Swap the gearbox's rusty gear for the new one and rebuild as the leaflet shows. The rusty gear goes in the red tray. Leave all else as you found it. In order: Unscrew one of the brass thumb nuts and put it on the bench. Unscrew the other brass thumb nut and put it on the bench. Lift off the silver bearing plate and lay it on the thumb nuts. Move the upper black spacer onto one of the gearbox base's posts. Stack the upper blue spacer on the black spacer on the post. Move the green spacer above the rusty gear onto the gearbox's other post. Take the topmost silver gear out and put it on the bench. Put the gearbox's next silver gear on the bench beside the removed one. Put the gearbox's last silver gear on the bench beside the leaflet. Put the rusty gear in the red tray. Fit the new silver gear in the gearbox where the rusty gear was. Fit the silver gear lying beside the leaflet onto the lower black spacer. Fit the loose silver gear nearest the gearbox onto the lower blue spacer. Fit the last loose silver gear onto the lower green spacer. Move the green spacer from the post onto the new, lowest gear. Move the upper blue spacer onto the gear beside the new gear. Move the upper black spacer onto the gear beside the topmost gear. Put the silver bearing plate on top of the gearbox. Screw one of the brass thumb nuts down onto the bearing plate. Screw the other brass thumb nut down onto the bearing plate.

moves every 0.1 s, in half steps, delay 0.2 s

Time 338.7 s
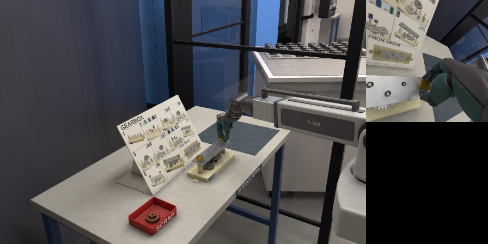C523 R539670599500600500473500596025t514528622i524568623m506568622r492529564l483531557e565617554

R500504500499608497500
R500504500499608497500
R500504500499608497500
R500504500498606499500
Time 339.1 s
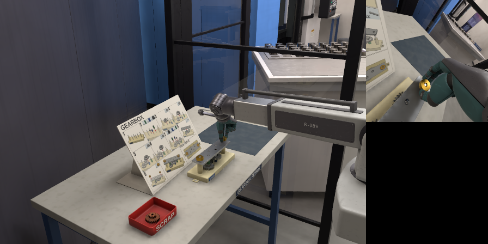C523 R539670599499600500548500588025t515528622i524568623m506568622r492529564l483531557e546617555

R500504500498608499500
R500502500497604498500
R500502500497584498500i498489498m500493499
R500502500497560498500
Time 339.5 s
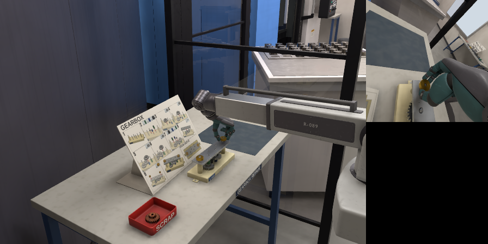C523 R539670600499600501596501529025t515528622i524568623m506568622r492529564l483531557e531618569

R501502498498534499500
hold
hold
hold
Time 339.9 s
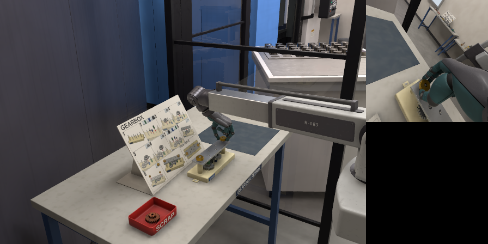C523 R539670600500600501599500483025t515528622i524567623m506568623r492529564l483531557e527618582

R501504498498498499500t500508498i499495499m500497499r500500499
Rt500499500i500499500m500499500r500501500l500501500
R501504498499496502500i500501500m500501500r499500500l499500500
R502504501499492502500i500501500r500500499l500499500
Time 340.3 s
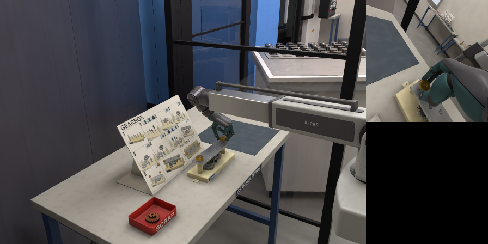C523 R539670600501600500599500483026t515527622i524567623m506567623r492529564l483531557e527618582

R502502501500472500500t499500500i500501500m500502500r500499500l500499500
R500502500500448500500i500501500m500502500l501500500
R500500500500420500500t500496500i500505500m500505500r500500501l501500501
R500500500500398500500t500495500r500501505l500501505
